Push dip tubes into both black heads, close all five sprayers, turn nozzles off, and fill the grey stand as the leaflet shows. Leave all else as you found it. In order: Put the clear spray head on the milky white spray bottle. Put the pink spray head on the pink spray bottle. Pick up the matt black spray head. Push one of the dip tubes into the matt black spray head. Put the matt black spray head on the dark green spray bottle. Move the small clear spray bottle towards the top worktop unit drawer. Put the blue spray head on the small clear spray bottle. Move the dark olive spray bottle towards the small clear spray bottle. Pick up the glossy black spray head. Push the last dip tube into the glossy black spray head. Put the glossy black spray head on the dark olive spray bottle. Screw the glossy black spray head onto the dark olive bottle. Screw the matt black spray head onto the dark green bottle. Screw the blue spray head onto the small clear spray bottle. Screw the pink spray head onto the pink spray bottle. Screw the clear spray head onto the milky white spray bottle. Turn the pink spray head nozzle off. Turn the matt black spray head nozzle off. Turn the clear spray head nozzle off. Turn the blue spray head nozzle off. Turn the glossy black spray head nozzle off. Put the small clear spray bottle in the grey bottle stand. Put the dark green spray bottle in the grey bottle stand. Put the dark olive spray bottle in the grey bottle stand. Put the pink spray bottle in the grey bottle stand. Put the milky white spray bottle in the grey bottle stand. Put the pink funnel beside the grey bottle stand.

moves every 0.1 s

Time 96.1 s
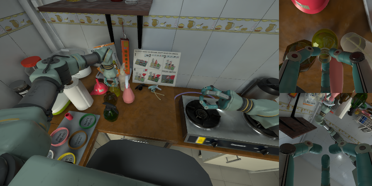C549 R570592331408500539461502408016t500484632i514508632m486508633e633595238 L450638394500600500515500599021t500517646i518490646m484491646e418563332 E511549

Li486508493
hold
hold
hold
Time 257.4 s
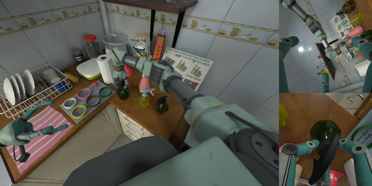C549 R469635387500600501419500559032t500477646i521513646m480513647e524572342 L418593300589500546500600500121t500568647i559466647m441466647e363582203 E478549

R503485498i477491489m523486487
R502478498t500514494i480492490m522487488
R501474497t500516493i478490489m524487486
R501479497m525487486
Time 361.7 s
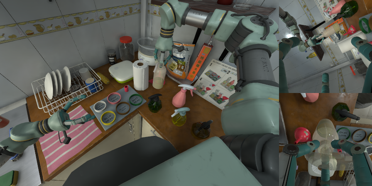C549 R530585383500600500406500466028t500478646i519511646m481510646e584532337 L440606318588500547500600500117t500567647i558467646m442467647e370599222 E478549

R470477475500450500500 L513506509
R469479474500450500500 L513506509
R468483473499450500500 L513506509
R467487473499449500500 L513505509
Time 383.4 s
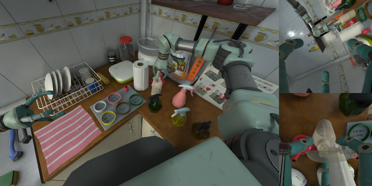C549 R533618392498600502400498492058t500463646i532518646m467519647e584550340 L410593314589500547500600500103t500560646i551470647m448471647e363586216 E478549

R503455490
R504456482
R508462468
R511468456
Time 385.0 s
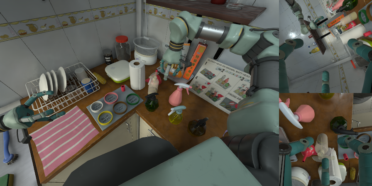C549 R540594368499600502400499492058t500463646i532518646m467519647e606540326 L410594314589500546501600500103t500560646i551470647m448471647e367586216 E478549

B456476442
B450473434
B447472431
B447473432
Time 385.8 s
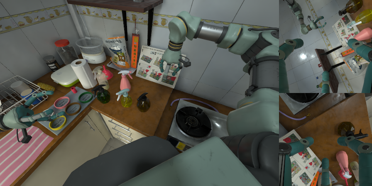C549 R538594369498600503400498492058t500463646i532518646m467518647e597540332 L408593315589500547500600500103t500560646i551470647m448471647e361586218 E478549

hold
hold
hold
hold
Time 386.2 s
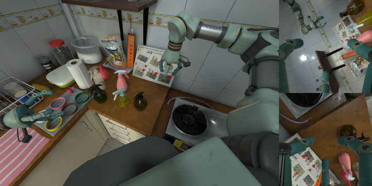C549 R538594369498600502400499492058t500463646i532518646m467519647e600540331 L409594315588500547500600499103t500560646i551470647m448471647e363586217 E478549

hold
hold
hold
hold
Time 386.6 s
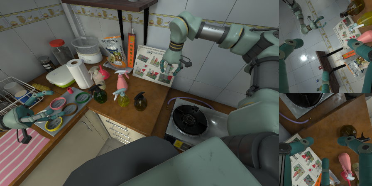C549 R539593368498600503400498492058t500463646i532518646m467518647e600540330 L410593314589500546500600500103t500560646i551470647m448471647e363586217 E478549

hold
hold
hold
hold
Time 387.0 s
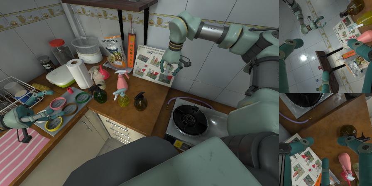C549 R539594369498600502400498492058t500463646i532518646m467519647e600540330 L409593315589500546500600500103t500560646i551470647m448471647e363586217 E478549

hold
R491505506502497511500t500506500i495497500m506497499
R480512516504493521500t500512500i490494500m511494499
R472517523506491529500t500512500i490494500m511494500
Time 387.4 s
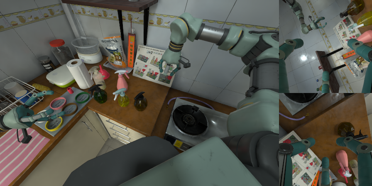C549 R536595371489599504401489489048t500469647i528516647m472516647e601543330 L409593315589500547500600500103t500560646i551470647m448471647e363586217 E478549

R470518525508491532500t500502499i498499499m503499499
R469518525509491533500t500507497i490495496m510495496
R470518525510491533500t500501500i499499500m502499500
R469518525511492533500t500507499i492495498m509495498
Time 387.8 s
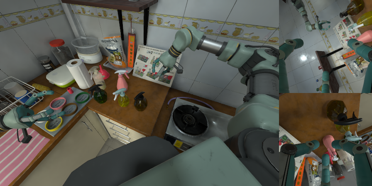C549 R524602379453588509413456476029t500477645i519511645m481511645e605554328 L409593315589500546500600500103t500560646i551470647m448471647e363586217 E478549

R469518525512492533500t500511496i487492494m513492494
R468519525512493533500t500499501i501501501m499501501
R468520526513494532500i505503503m494503503
R468520526513495532500
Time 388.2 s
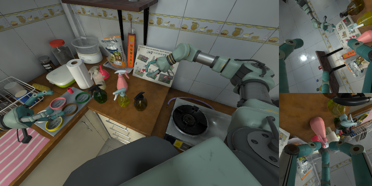C549 R512608388424564512437432462023t500479645i517510645m484510645e603567327 L409593315589500547500600500103t500560646i551470647m448471647e363586217 E478549

R468521526514496532500t500498501
R468521526515496532500
R468521526515497532500
R470520524514499530500
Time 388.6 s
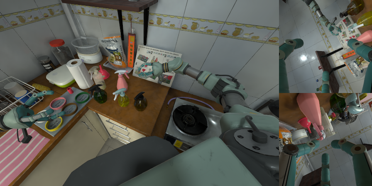C549 R502613396407534515463422449029t500477646i519511646m481511646e592587328 L409593315589500547500600500103t500560646i551470647m448471647e363586217 E478549

R471519522513500528500
R478515516510500522500
R486508508507500513500
hold
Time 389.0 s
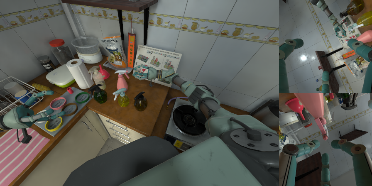C549 R493619404401502516489423438029t500477646i519511646m481511646e573600329 L410593314589500547500600500103t500560646i551470647m448471647e363586216 E478549

hold
hold
hold
hold
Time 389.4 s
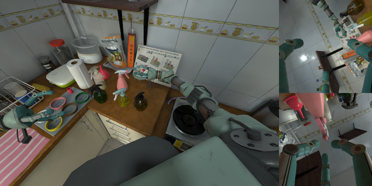C549 R492619404401500516490424436029t500477646i519511646m481511646e572600330 L409593314589500547500600500103t500560646i551470647m448471647e363586217 E478549

hold
hold
R500498498
hold
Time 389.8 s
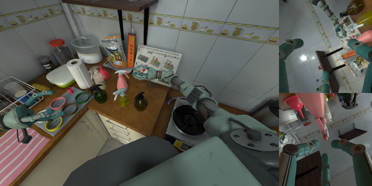C549 R492619404401500516489424436029t500477646i519511646m481511646e572600330 L410593314589500546500600500103t500560646i551470647m448471647e363586217 E478549

hold
R498498499500500501500
R485498502
R471497504
R465498504
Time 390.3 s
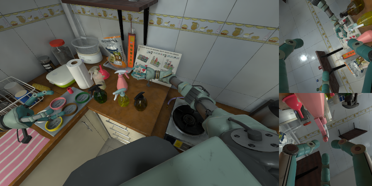C549 R488619405401499516490423436029t500477646i519511646m481511646e568600331 L409593314589500547500600500103t500560646i551470647m448471647e363586217 E478549

R469498504
R481498502
R491498500
hold
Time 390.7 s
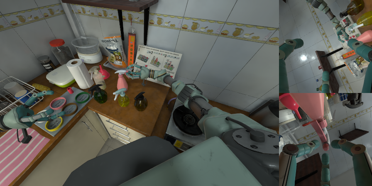C549 R480618407401500516490423436029t500477646i519511646m481511646e562600333 L410593314589500547500600500103t500560646i551470647m448471647e363586216 E478549

hold
hold
R501498498
Rt500505500i497498500m504498500
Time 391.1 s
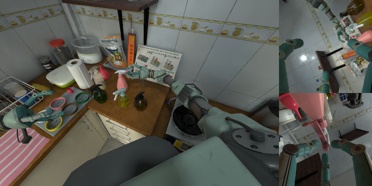C549 R479619407401500516490423436029t500477646i519511646m481511646e561600333 L410593314589500547500600500103t500560646i551470647m448471647e363586216 E478549

hold
Rt500505500i497498500
Rt500505500i497498500m504498500
Rt500505500i497498500m504498500
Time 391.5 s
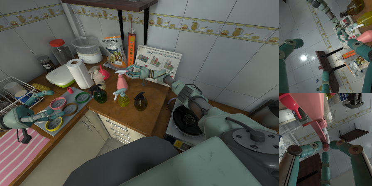C549 R479618407401500516490423436018t500484646i516509646m485509646e561600333 L410593314589500547500600500103t500560646i551470647m448471647e363586217 E478549

Rt500505500i496498500m504498500
Rt500505500i496498500m504498500
Rt500499500i496498500m504498500
Rt500499500i501500500m504497500
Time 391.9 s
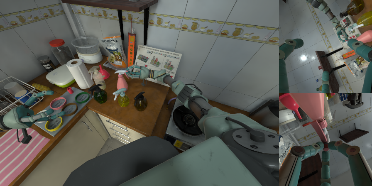C549 R480619406401500516490423436012t500486647i513507647m489507647e561600333 L410593314589500547500600500103t500560646i551470647m448471647e363586216 E478549

Rt500503499i498499499m502498499
Rt500508497i493496496m506497496
Rt500508497i491495496m507496495
hold
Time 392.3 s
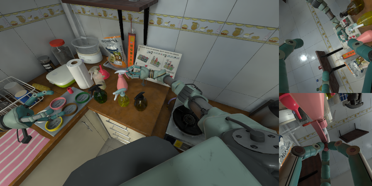C549 R480619407401500516490423436009t500488647i512507646m490506646e561600333 L410593314589500547500600500103t500560646i551470647m448471647e363586216 E478549

hold
hold
Rm507496496
R502498497
Rt500507497i491495495
